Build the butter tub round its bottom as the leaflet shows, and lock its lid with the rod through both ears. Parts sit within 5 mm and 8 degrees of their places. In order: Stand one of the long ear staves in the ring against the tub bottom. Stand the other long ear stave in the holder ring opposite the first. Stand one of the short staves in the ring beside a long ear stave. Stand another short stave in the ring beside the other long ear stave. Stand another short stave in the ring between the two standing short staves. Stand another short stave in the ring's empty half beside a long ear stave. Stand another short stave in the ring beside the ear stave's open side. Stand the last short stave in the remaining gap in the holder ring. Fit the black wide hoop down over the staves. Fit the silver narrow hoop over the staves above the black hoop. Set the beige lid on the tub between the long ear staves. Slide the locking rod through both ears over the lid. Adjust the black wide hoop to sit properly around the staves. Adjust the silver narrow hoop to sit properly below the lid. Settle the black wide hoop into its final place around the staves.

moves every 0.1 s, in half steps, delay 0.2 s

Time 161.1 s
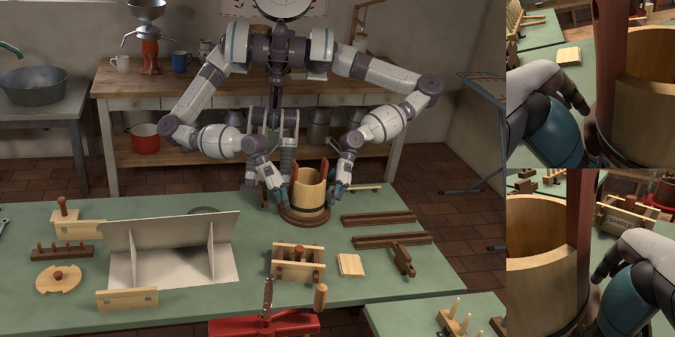C532 R547758611542591503517496402046t521513653i522603655m508555593e424734698 L590760620459590489484505599045t521487653i521397655m509446593e701678712

R500506498e498496500 L496502500500498500500
R502512498498500500500e498498502 L490502499
R504512498 L486502499
R508508501 L486504497
R514502501 L486504497
R516500502 L486502497
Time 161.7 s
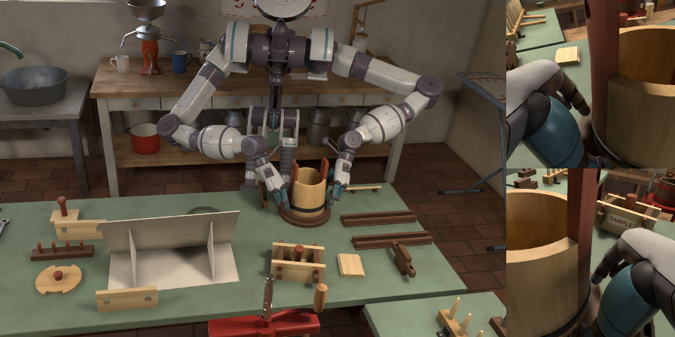C532 R548760611542591503517495402046t521513653i522603655m508555593e424734698 L588760619459590489483505598045t521487653i521397655m509446593e701678710

R518500502 L484500498
R518500504 L482500498
R516502504500500498500t504501500 L484500498
Rt506501500 L484500499500502500500
Rt507502500 Lt504500501i502501500
